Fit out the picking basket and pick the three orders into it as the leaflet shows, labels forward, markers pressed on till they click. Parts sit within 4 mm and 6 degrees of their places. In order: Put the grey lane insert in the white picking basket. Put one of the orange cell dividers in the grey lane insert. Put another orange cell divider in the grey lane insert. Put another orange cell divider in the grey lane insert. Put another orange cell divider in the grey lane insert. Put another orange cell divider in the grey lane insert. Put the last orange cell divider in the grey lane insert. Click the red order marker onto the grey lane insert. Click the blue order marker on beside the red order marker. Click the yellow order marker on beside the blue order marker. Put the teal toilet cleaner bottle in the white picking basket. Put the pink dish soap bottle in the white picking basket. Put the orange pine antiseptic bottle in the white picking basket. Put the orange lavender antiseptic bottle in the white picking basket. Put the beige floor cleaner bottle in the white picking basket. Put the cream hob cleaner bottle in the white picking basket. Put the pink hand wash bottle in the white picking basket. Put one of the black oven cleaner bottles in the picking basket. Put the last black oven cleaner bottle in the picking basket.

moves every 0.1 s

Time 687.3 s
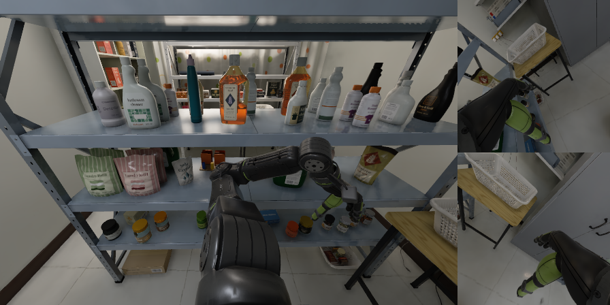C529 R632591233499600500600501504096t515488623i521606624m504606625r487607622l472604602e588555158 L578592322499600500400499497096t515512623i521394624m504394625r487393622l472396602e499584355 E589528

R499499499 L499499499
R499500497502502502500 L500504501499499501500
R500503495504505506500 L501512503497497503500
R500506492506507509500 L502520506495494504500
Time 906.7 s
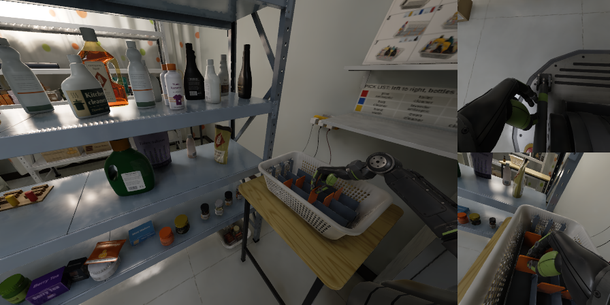C529 R589606365466594494463492592000t515540624i525551625m507554625r490543556l478542551e622581274 L458741213557582497573448457017t515470624i523438625m506437625r490459566l479461560e463627163 E471529

R499504500
R499504500
R498505500
R498505500
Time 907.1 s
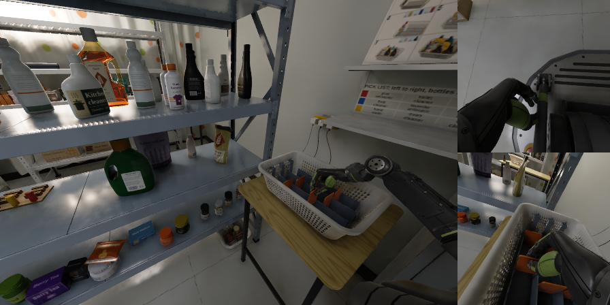C529 R589608365466594494463492592000t515540624i525551625m507554625r490543556l478542551e622582274 L458741213557582497573448457017t515470624i523438625m506437625r490459566l479461560e463627163 E471529

R499505500
R499504500
R499504500
R499505501
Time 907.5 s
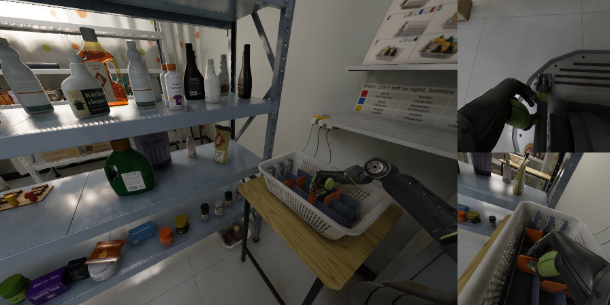C529 R589610365466594494463492592000t515540624i525551625m507554625r490543556l478542551e622582273 L458741213557582497573448457017t515470624i523438625m506437625r490459566l479461560e463627163 E471529

R499505501t506521491m499492496
R499504500
R499504500
R498505500
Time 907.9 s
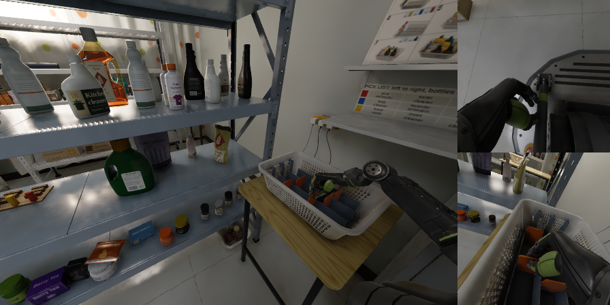C529 R589613365466594494463492592000t515540624i525551625m506554625r490543556l478542551e622583273 L458741213557582497573448457017t515470624i523438625m506437625r490459566l479461560e463627163 E471529

R498505500
R499504500
R499504500
R499505500
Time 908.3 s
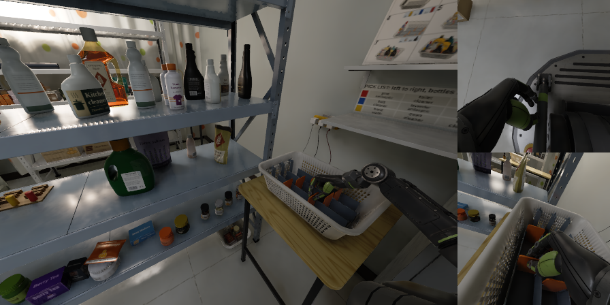C529 R589615365466594494463492592000t515540624i525551625m506554625r490543556l478542551e622584273 L458741213557582497573448457017t515470624i523438625m506437625r490459566l479461560e463627163 E471529

R499506500
R499505500
R499505500
hold
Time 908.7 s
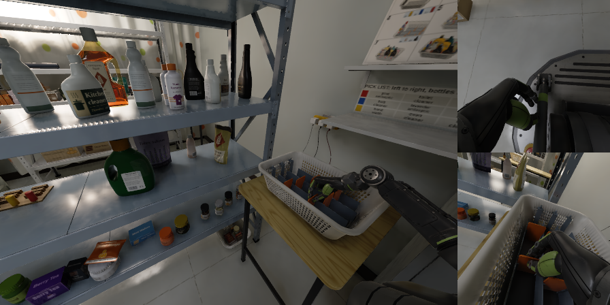C529 R589618365466594494463492592000t515540624i525552625m506554625r490543556l478542551e622584273 L458741213557582497573448457017t515470624i523438625m506437625r490459566l479461560e463627163 E471529

R498501500
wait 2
Rt505520492
Rt503510497i498495498m500496498
Rt500499500i500501500m500501500
Rt500498500i500502500m500502500
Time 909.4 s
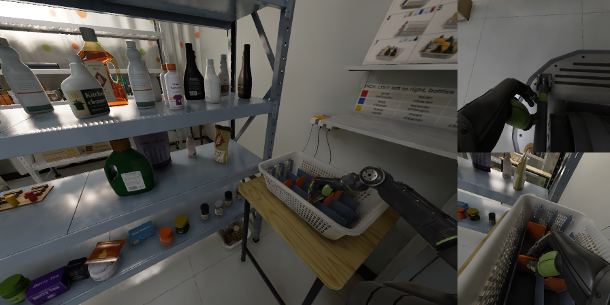C529 R589618365466594494463492592000t515539625i524552625m507555625r490543556l478542551e621584273 L458741213557582497573448457017t515470624i523438625m506437625r490459566l479461560e463627163 E471529

Rt500496500i500504500m500504500
Rt501492500i501511500m500509500r500498502l501499502
Ri500510500r500499504l500499503
Rt500495500i499506500m500504500r500498507l501498505
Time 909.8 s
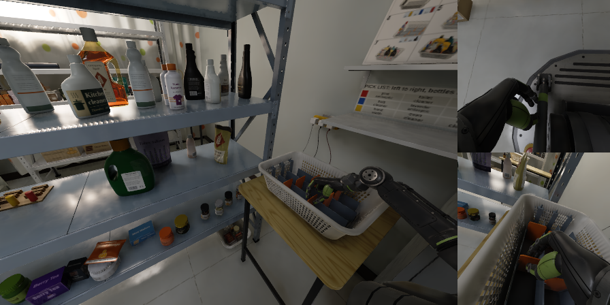C529 R589618365466594494463492592015t515532625i525562625m507563625r490542558l478541553e622584273 L458741213557582497573448457017t515470624i523438625m506437625r490459566l479461560e463627163 E471529

Rl500499503
R499493500m500499500r500500504l501498503e501497499
R499483500r500500502l501499503e502494500
R498475500r500500502e502493500
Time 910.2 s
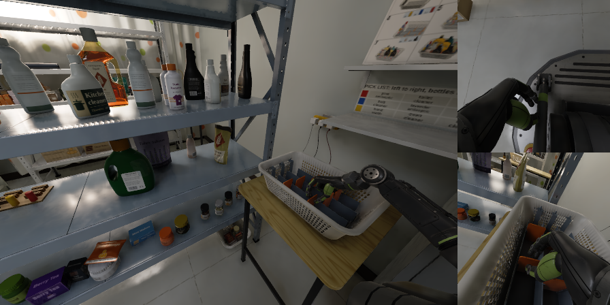C529 R589615365466594494463492592018t515531625i524563625m507563625r490541564l479539557e622583273 L458741213557582497573448457017t515470624i523438625m506437625r490459566l479461560e463627163 E471529

R495471499
R492465496r500500502l500500501
R488458491500499500500r500499501l500500501e499501503
R487462479501497501500e498509497
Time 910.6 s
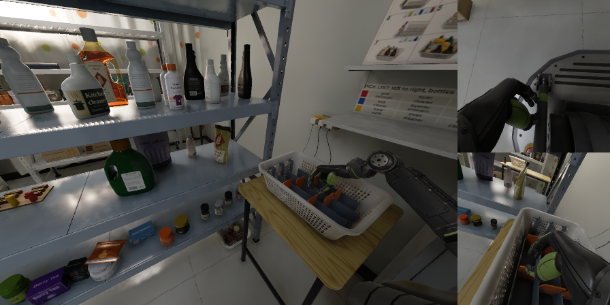C529 R586600363466594494462492592018t515531625i524563625m507563625r490541566l479539559e622582274 L458741213557582497573448457017t515470624i523438625m506437625r490459566l479461560e463627163 E471529

R487472466502495502500e498517485
R488483456502493502500e497521476
R489490452502491502500e496521472
R489493450502491502500e494522470
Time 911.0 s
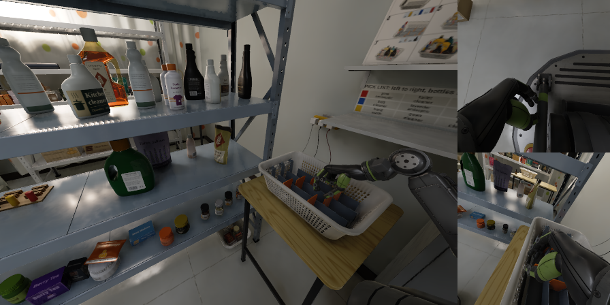C529 R581591345464593495454487588018t515531625i524563625m507563625r490540566l479539559e621590265 L458741213557582497573448457017t515470624i523438625m506437625r490459566l479461560e463627163 E471529

R490495450503491503500e492521469
R490495450503490503500
R489495449502490503500
R489494450502490503500
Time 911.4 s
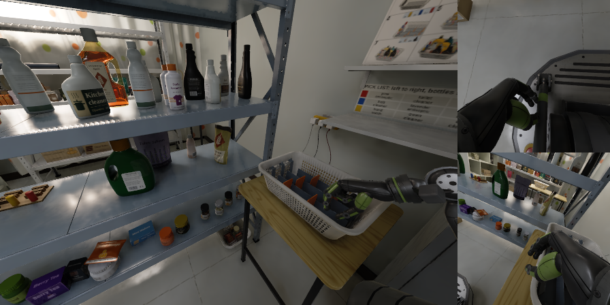C529 R578589322462592495443481580018t515531625i524563625m507563625r490540566l479539559e617599252 L458741213557582497573448457017t515470624i523438625m506437625r490459566l479461560e463627163 E471529

R490494452502491502500e490510469
R491495457502492502500e491506470
R492496466501493502500
R494498479500495502500
